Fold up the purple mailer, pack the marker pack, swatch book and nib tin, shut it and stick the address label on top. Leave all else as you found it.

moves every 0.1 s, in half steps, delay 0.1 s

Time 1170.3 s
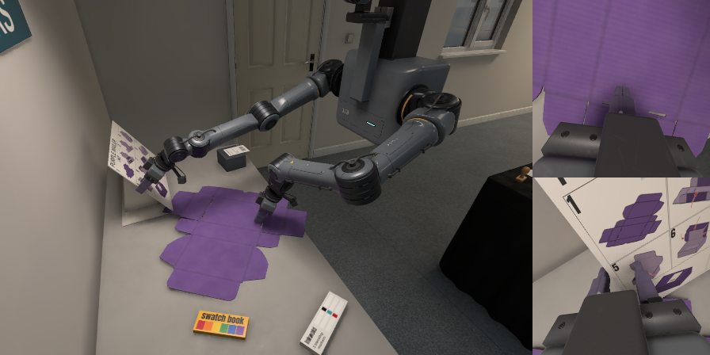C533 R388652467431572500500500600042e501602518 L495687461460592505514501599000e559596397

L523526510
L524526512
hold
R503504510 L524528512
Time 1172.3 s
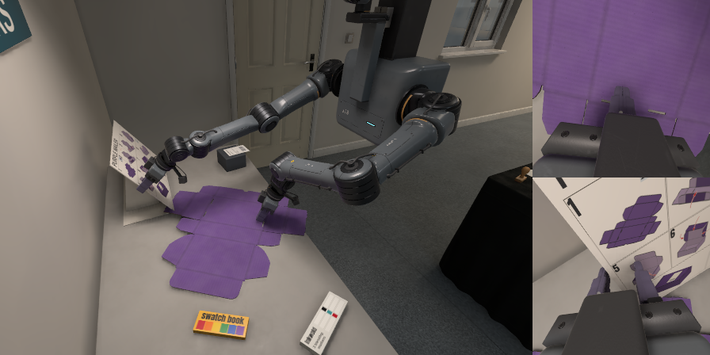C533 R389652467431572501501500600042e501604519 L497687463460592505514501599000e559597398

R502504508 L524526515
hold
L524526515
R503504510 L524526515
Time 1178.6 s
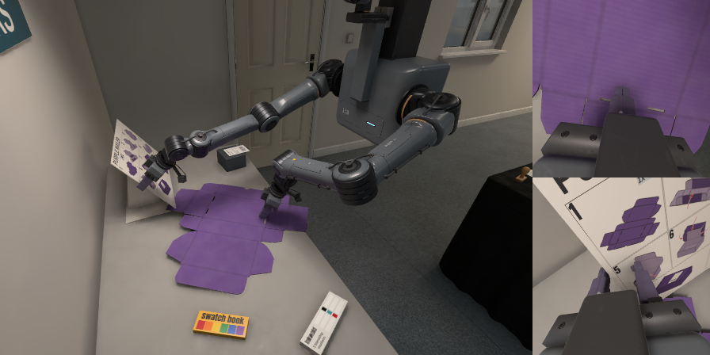C533 R389651469431572505507500600042e501603519 L500687467460592506513500599000e558599399

R498508510
hold
hold
R498508510500502500500
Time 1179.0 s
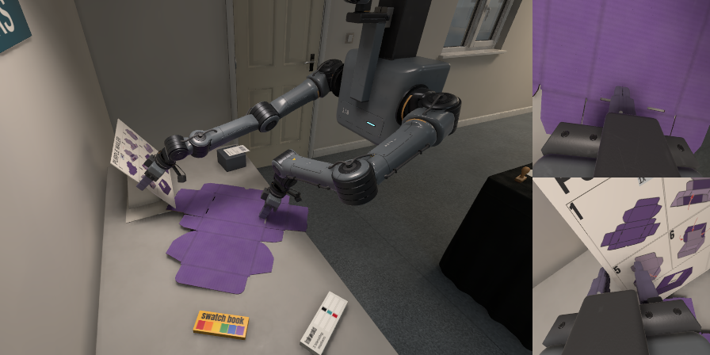C533 R389651470431572505507500600042e501603519 L500687467461592506513500599000e558599399

hold
R500508509499500498500
R500508509
hold
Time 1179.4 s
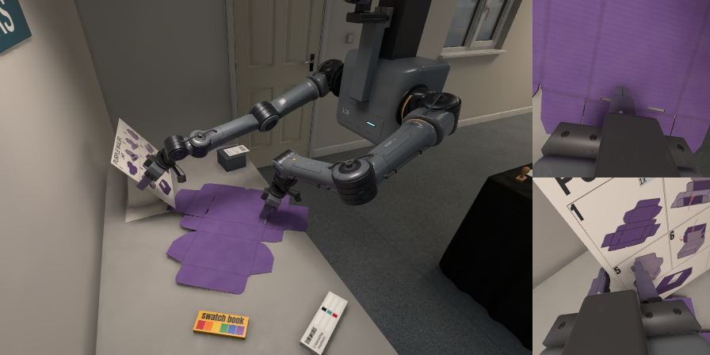C533 R388651470431572505508500600042e501603518 L500687468461592506513499599000e558599399

hold
R498508510
hold
hold
R498506510 L519526501
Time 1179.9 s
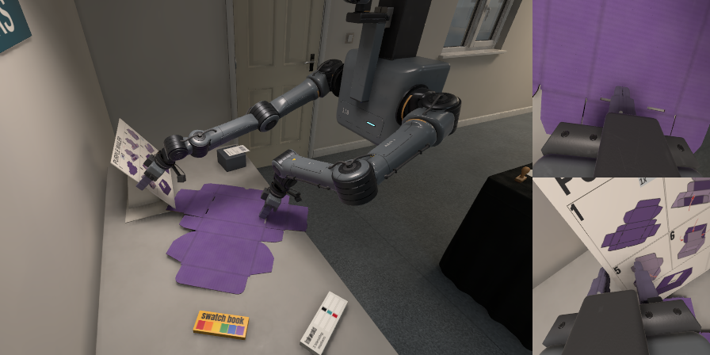C533 R388651470431572505508500600042e501602518 L500687468461592506513499599000e558599399

R497506511500502500500
hold
hold
hold
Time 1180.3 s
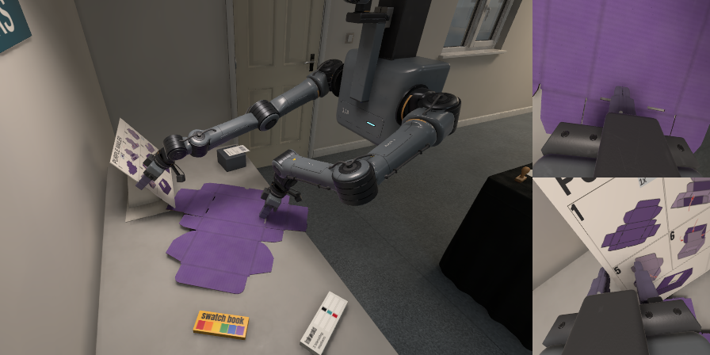C533 R388650471431572506509500600042e501601517 L500687468461592506513499599000e558599399

R499508507
R499508507
hold
hold
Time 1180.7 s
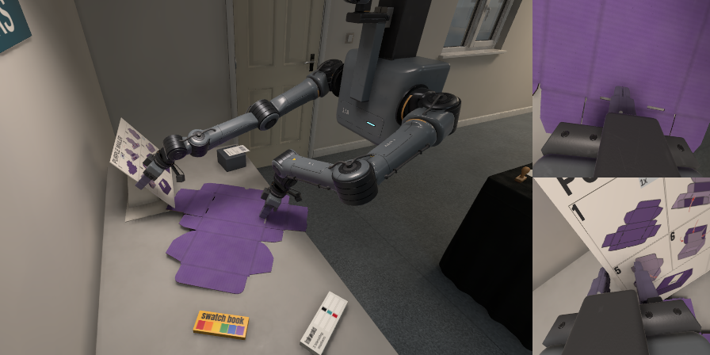C533 R387650471431572506509500600042e501601517 L500687468461592506513499599000e558599399

hold
hold
hold
hold
hold
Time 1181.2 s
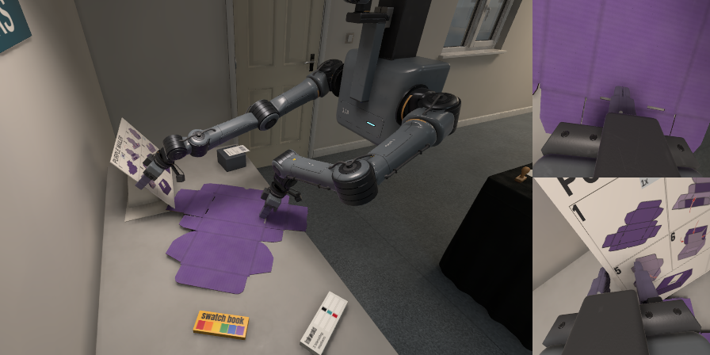C533 R387651471431572506509500600042e501601517 L500687468461592506513499599000e558599399

hold
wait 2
R501508511 L517526502497502495500 B500500501
R500508521499502498500 L515526508 B500500504
R497508529499504498500 L515526510499504494500e493504513 B500500507
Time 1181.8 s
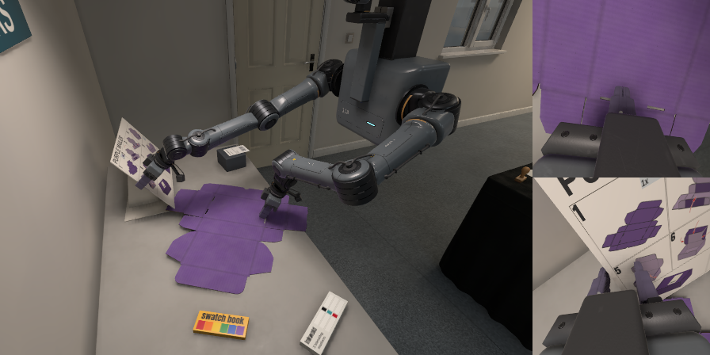C533 R387651471431572506509500600042e501601518 L500687468461592506513499599000e558599399

R496508536500504500500 L512526514 B500500509
R496508543500504500500 L512526519500506496500 B500500511
R495508550500506500500 L511526521498506496500 B500500513
R494506557500506500500 L509526525497508495500 B500500516
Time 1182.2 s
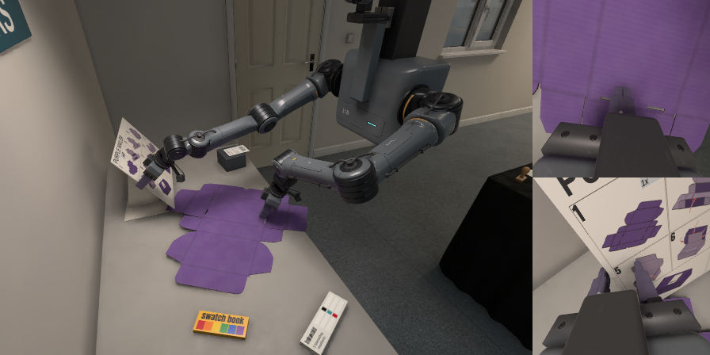C533 R388651471431572506509500600042e500605519 L500687468461592506513499599000e559598400

R493506565499506498500 L509526529499508494500 B500500518
R491506568499508498500 L507526530499508494500 B500500519
R490506571500510500500 L508526532499510494500 B500500520
R492508574500510500500 L507526535500510496500 B500500521
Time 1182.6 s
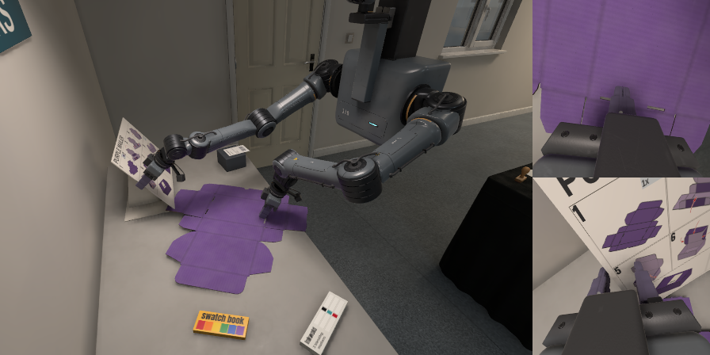C533 R388651471431572506509500600042e498611522 L500687468461592505513500599000e562599402

R492508579500510500500e494522553 L507526535500510496500e485506528 B500500522
R490506580500508500500 L505526536499510494500 B500500523
R490506580500508500500 L506526537497510495500 B500500523
R491506577500510500500 L507526535498510496500 B500500522
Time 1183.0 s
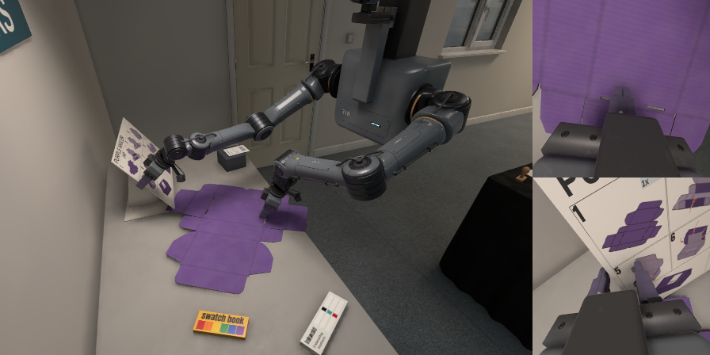C533 R388651471431572506509500600042e496616525 L500687468461592506513499599000e566598404

R492506574499510498500 L507526535500510496500 B500500522
R491506573499508498500 L509526534499510494500 B500500521
R491508568500508500500 L508526532499508494500 B500500520
R493508565500508500500 L509526529499508494500 B500500518
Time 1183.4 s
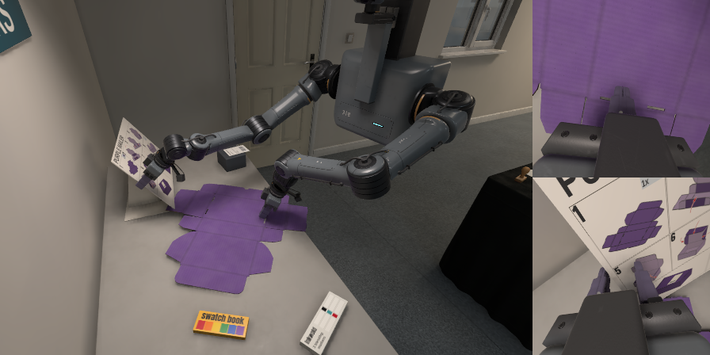C533 R387651471431572506509500600042e494620526 L500687468461592506513500599000e570599407

R495508559502506499500 L510526527499508494500 B500500517
R494506553502506499500 L510526524500508496500 B500500515
R494506544499506498500 L513526520500506496500 B500500513
R496506536 L513526516499504494500e491504516 B500500510
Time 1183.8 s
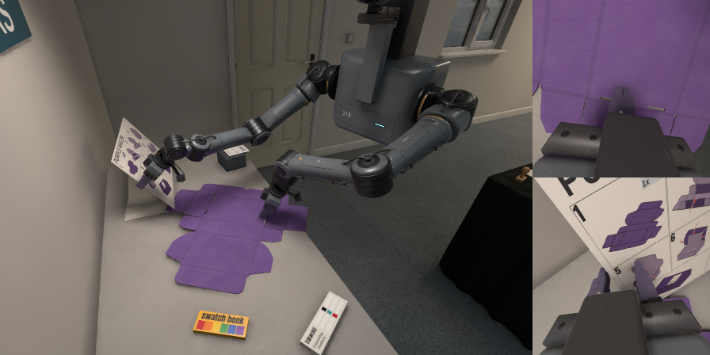C533 R387651471431572507509500600042e493623527 L500687468461592506513499599000e572599408

R497508529500502500500 L515526512499504494500 B500500508
R500508521 L516526509 B500500505
R500508513
hold
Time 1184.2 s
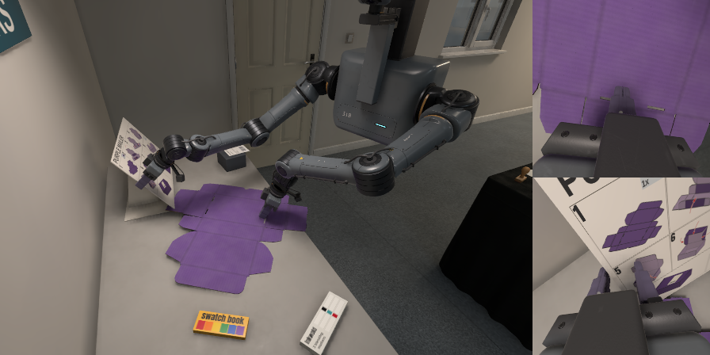C533 R387651471431572507509500600042e493624527 L500687468461592506513499599000e573599409

hold
R505504502 L506502503500500500500
hold
hold
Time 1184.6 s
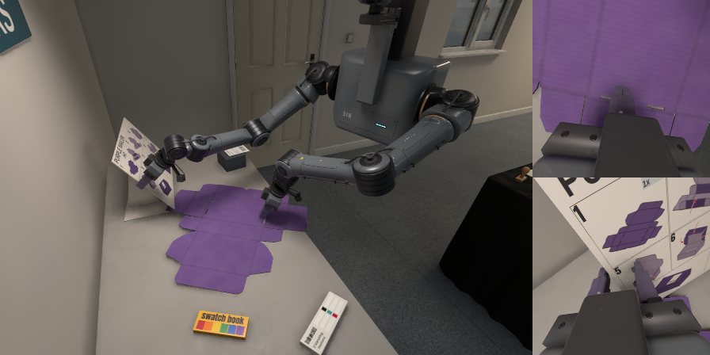C533 R388651472431572507509500600041e493624527 L500687468460591506513499599000e573599409

hold
R498500501
hold
hold
hold
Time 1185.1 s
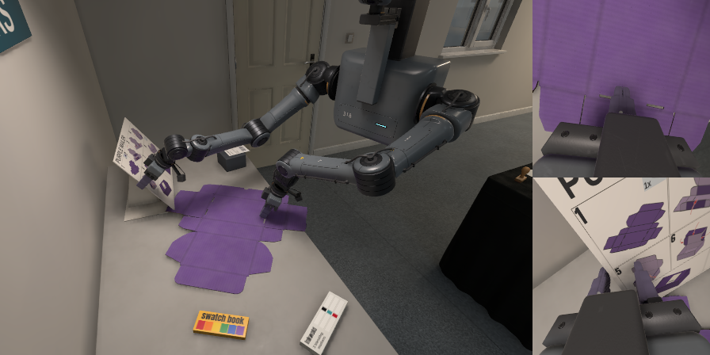C533 R388651472431572506509500600041e493624527 L500687468460592506513499599000e573599409

hold
hold
hold
hold
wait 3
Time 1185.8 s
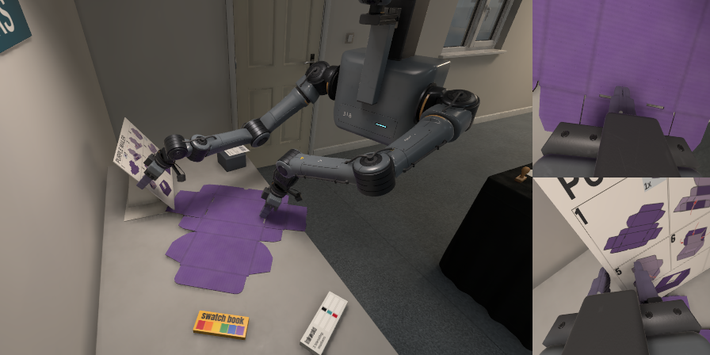C533 R388651472431572506509500600041e493624527 L500687468460592506513499599000e573599409

hold
hold
hold
hold
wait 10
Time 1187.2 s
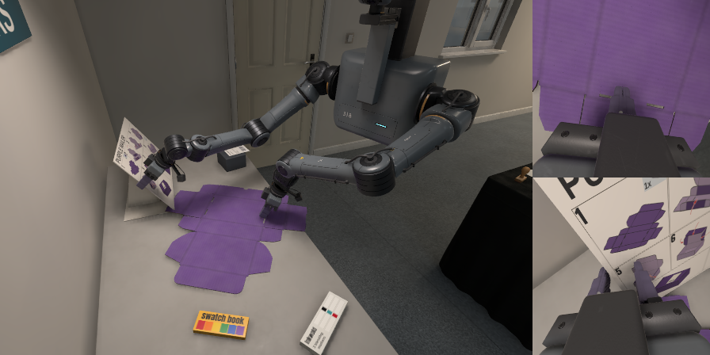C533 R388651472431572506509500600041e493624527 L500687468460592506513499599000e573599409

hold
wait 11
L502500499
L502498499
hold
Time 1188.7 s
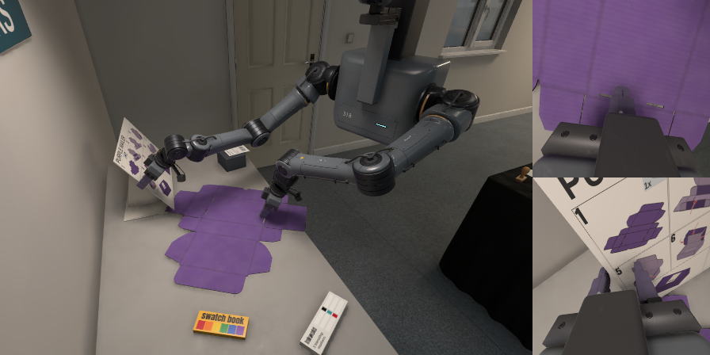C533 R388651472431572506509500600041e493624527 L500687468461592506513499599000e573599409

hold
hold
hold
L500500500
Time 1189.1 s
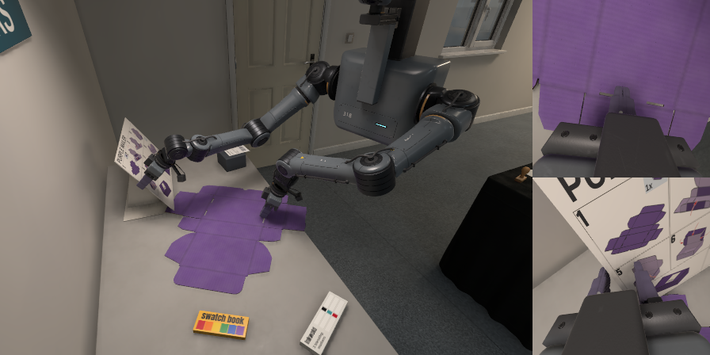C533 R388651472431572506509500600041e493624527 L500686468461592506513499599000e573599409

hold
hold
L497500499
hold
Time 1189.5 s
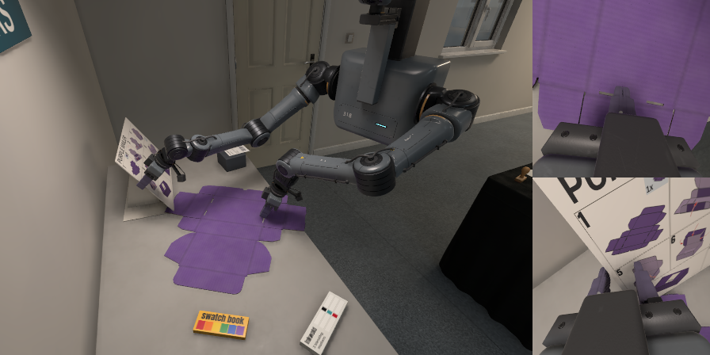C533 R388651472431572506509500600041e493624527 L500686468461592506513499599000e573599409

hold
L500500500
L500502500
L500508500
L500516500
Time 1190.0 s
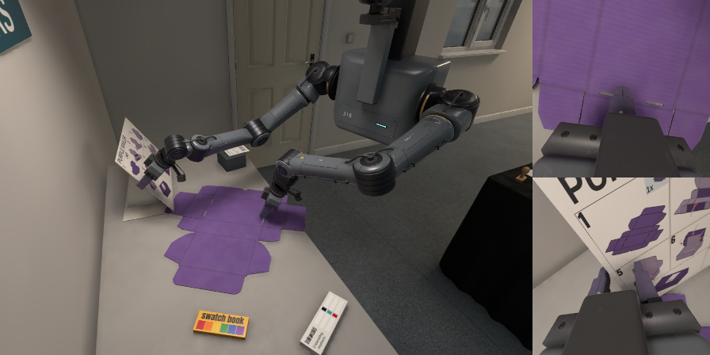C533 R388651472431572506509500600041e493624527 L500686468461592506513499599000e573599409

L500520500
L502522499
hold
hold
hold
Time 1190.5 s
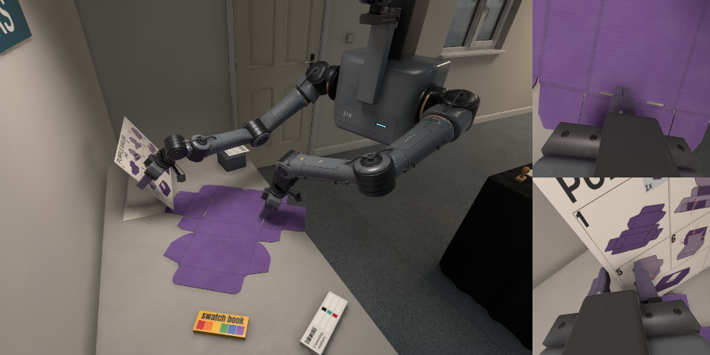C533 R388651471431572506509500600041e493624527 L500687468460592506513499599000e574599409

hold
hold
hold
R499500503500502500500
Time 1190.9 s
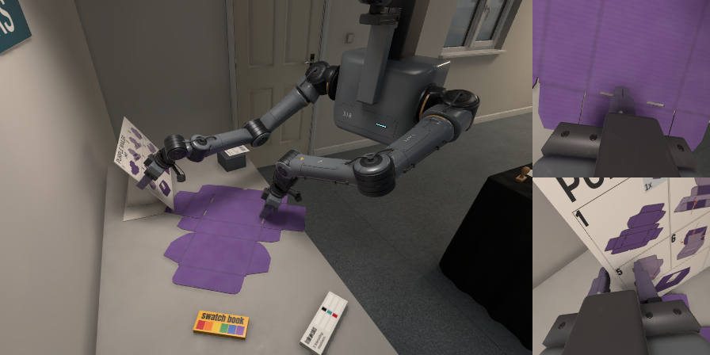C533 R388651472431572506509500600041e493624527 L500687468460592506513499599000e574599409

hold
hold
R499500503
hold
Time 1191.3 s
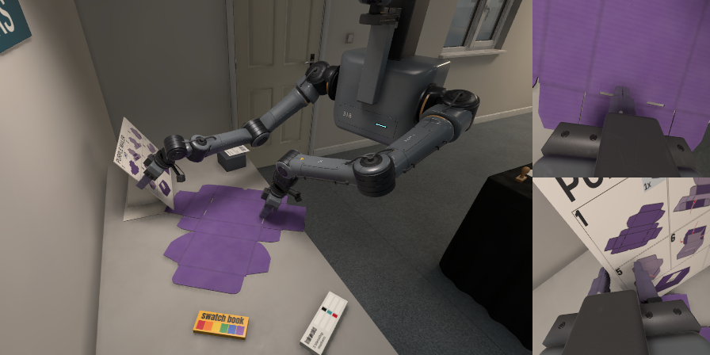C533 R388651472431572507510500600041e492624527 L500687468460592506513499599000e574599409

R499500503
hold
R499500503
R499500503500502500500
hold
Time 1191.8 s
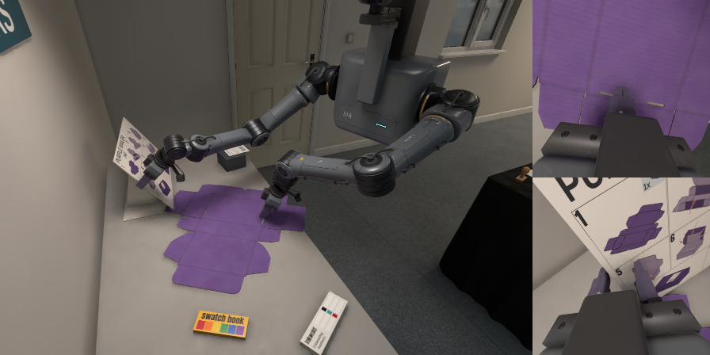C533 R387651472431572507510500600041e492624527 L500687468460592506513499599000e574599409

hold
R499500503
hold
hold
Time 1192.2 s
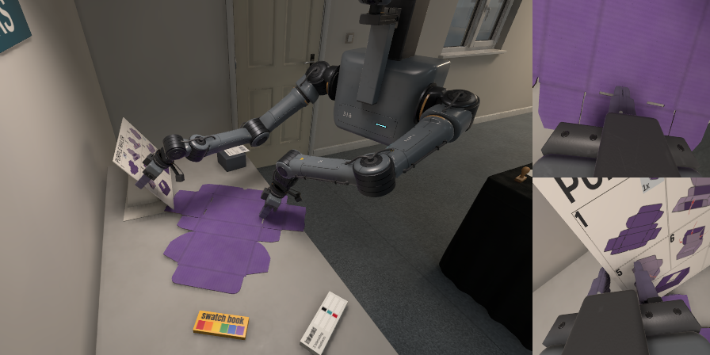C533 R387651472431572508511500599041e492623527 L500687468460592506513499599000e574599409

hold
R499500503
hold
R500502504500502500500 L504522500
